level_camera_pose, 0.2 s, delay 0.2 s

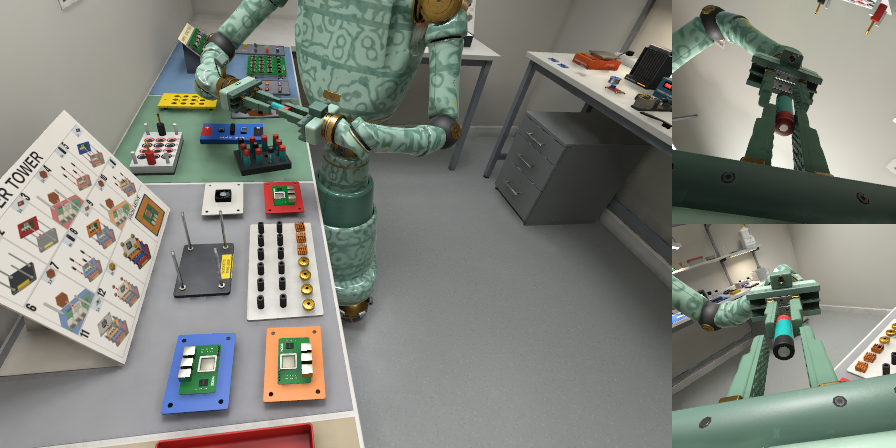R -127 394 892, 86 1 -52, -52 7 -85, 32. L -87 394 867, -85 0 52, -52 17 -84, 17. Base. Camera 1488, 6 65 76, 100 -9 0
R468598473586501448448507415032 L478599467415500552448517416017 B500500500

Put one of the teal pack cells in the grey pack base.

R468598473586501448448507415011 L478599467415500552448517416011
